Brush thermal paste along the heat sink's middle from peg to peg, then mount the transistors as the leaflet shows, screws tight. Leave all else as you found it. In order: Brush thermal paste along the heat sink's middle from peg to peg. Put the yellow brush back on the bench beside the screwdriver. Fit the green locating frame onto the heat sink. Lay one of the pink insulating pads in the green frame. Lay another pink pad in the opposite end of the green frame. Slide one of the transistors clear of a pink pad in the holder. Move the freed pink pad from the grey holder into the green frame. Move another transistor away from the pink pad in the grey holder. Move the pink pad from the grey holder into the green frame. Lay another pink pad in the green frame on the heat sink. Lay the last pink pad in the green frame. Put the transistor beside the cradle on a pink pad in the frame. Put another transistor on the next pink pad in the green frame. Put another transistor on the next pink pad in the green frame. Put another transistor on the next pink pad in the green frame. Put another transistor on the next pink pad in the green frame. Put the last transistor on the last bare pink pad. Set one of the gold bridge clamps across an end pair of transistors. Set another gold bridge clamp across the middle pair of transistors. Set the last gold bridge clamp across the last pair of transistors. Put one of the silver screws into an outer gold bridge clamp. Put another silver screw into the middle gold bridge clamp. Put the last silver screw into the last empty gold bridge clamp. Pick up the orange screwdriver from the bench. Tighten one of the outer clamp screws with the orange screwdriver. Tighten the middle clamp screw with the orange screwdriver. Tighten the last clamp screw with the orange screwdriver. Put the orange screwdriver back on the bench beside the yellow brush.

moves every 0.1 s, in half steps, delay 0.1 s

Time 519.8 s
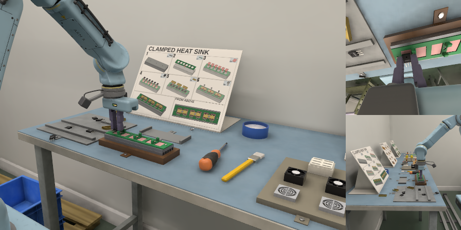C516 R456569459501600498583498444015e417467409

R500510500
R502508498
R500504500
hold
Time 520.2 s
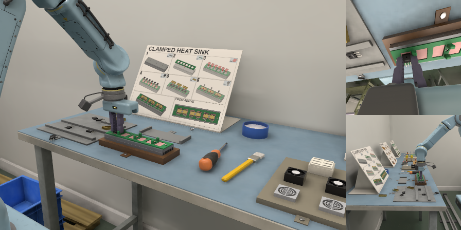C516 R456571459501600498583498444015e419467409

hold
R500500500500500500510
R500500500500500500505
hold
hold
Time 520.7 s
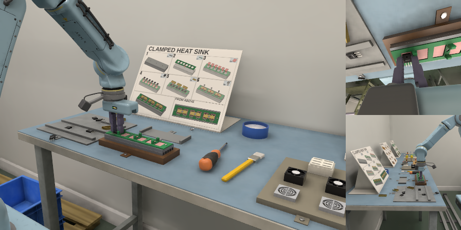C516 R456571459501600498583498444020e419467409

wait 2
R500492500
R498482502
R496468502500498500500
R496464506500492500504
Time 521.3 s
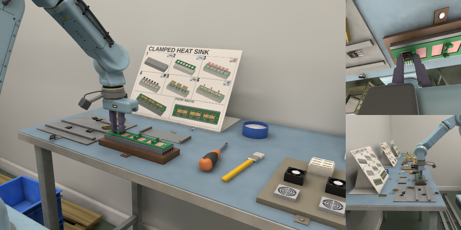C516 R456568459501600498583498444020e417467407

R488474520498478502500
R479492536498462504500
R469504553496442504500
R463506567494426502500
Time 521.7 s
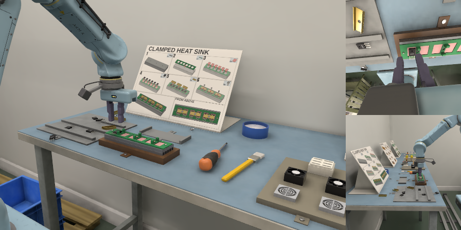C516 R453564465500600497593499463024e417467410

R457510575492416502500
R455510577492414502500
R457508579492414502500
R457508581492412500500
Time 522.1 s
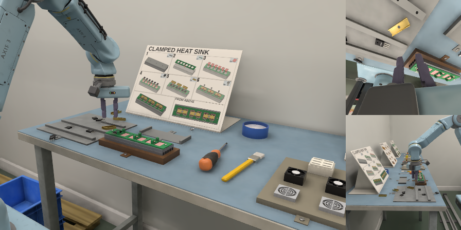C516 R444566481502600492597500525024e421473421

R457508579492412498500
R457508577494414496500
R461508571494422496500
R467506561494432496500
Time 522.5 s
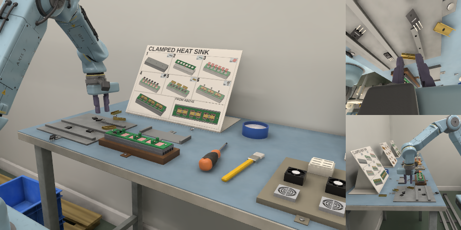C516 R435568499509599490561502579024e422479433

R477506546498450496500
R486508528500470498500
R492508512500486500500
R498510504
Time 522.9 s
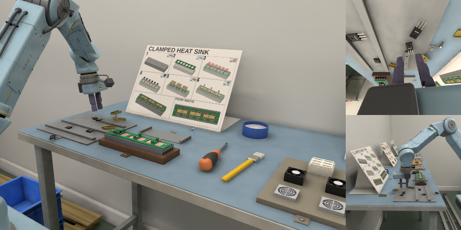C516 R431569507514599492532503595024e422483438

hold
R502504500500500500500
R500502500
hold
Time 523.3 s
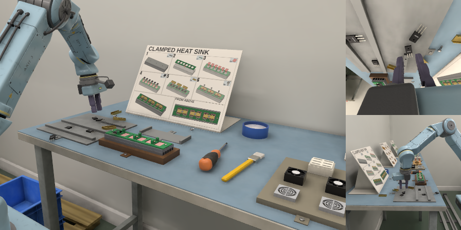C516 R431570508514599492531503595024e422483439

hold
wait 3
R502508500
R504516500502500500500
R508524500504500500500
